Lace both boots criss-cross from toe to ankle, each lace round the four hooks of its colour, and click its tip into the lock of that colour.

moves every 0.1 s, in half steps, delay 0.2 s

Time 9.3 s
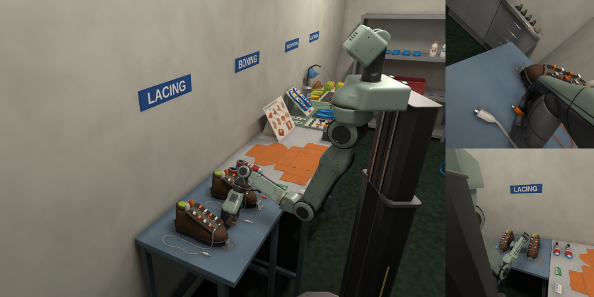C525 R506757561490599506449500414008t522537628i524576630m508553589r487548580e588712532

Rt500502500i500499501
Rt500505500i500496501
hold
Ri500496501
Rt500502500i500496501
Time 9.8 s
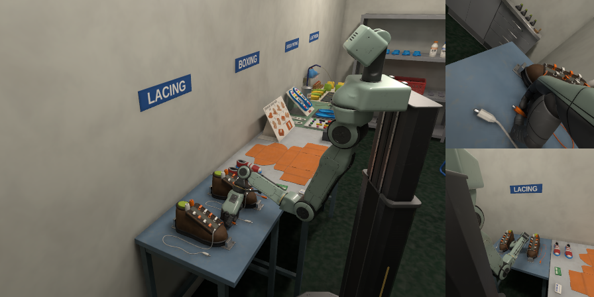C525 R506757561489599506449500414003t522540628i524572629m508553589r487548580e588712532

Rt500502500
Rt500503500i500497501
Rt500500499i500500501r500500499
Rt500501498i500498499m500500496r500500497
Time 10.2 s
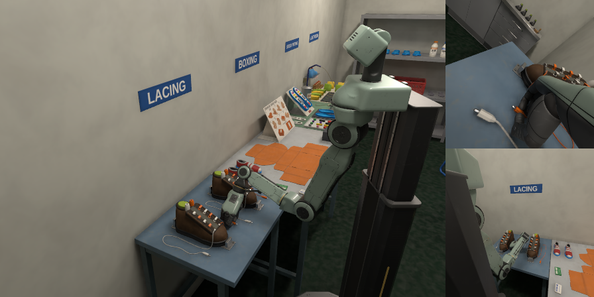C525 R506757561489599506449500414000t522542629i524569630m508553589r487548580e588712532

Rr500500496
R502504501t501503499i501497500m500500496
R502496501i500498500m500500496r500500496
R502486501m500500496
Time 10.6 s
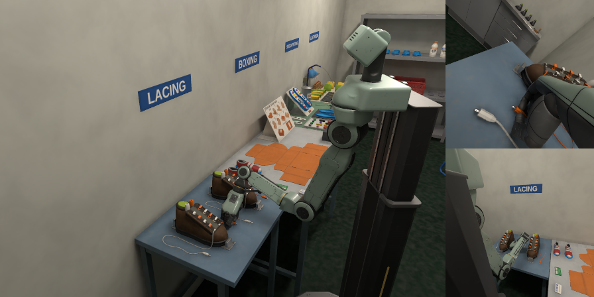C525 R506757561490599506449500414000t522542628i525569629m508553586r487548576e588712532

R500480500t500503499i500497499m500500496r500500497
R500476500m500500496r500501497
R500468500m500500496r500501497
R500466500
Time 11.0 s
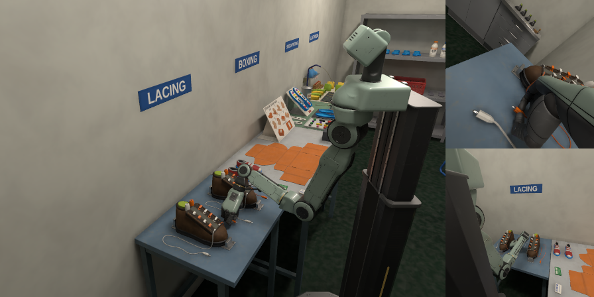C525 R506753561490599506449500414000t522543628i524568630m508553581r487549573e588712532

R500478500r500501498
hold
hold
hold
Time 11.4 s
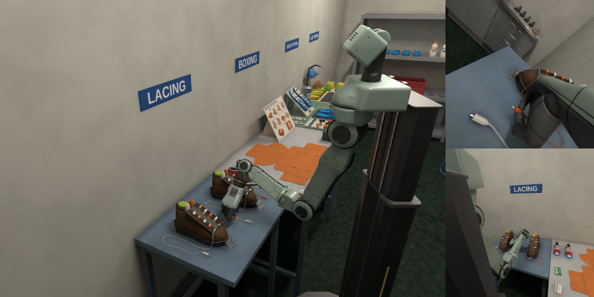C525 R506748561490599506449500414000t522543628i524568630m508553578r487550570e587712533

R510454490490508510500t501507498i501494497m500500501
R522408482478516518500t502512495i502489494
R532394480475518521500t502514494i503487493m500501499r500501499
R534396481476516519500i503486492
R531398481478514518500m500501498r499501499
